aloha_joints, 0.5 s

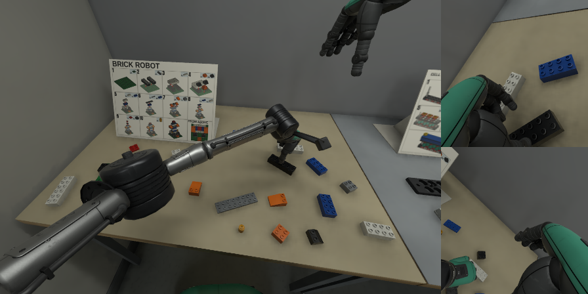R joints 75 46 -24 107 58 -115 32, 493 -267 365, 0 0 -100, 100 0 0, 96, tips 15 -12 123, 21 106 124, 4 106 125, -13 107 122, -28 104 102. L joints 70 -13 -74 58 44 -60 25, 508 -249 48, -1 -1 -100, -71 71 0, 28, tips 15 -17 125, 15 -76 126, 7 -44 74, -10 -40 66, -22 -39 60. Torso joints 275. Base. Head -2 40. Camera 125 -4 482, 71 -3 -71, -4 -100 0
[1.223, -0.225, -1.284, 1.015, 0.764, -1.044, 0.429, 0.29, 0.015, -0.017, 0.125, 0.015, -0.076, 0.126, 0.007, -0.044, 0.074, -0.010, -0.040, 0.066, -0.022, -0.039, 0.060, 1.316, 0.795, -0.414, 1.869, 1.009, -2.006, 0.557, 1.00, 0.015, -0.012, 0.123, 0.021, 0.106, 0.124, 0.004, 0.106, 0.125, -0.013, 0.107, 0.122, -0.028, 0.104, 0.102, 0.275, 0.000, 0.000, 0.000, -0.037, 0.694]

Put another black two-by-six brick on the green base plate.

[1.245, -0.150, -1.429, 1.088, 0.815, -0.961, 0.516, 0.29, 0.015, -0.017, 0.125, 0.015, -0.077, 0.126, 0.007, -0.044, 0.075, -0.010, -0.040, 0.065, -0.021, -0.039, 0.059, 1.315, 0.796, -0.412, 1.869, 1.011, -2.007, 0.556, 1.00, 0.015, -0.012, 0.123, 0.021, 0.106, 0.124, 0.004, 0.106, 0.125, -0.013, 0.107, 0.122, -0.028, 0.104, 0.102, 0.275, 0.000, 0.000, 0.000, -0.037, 0.694]
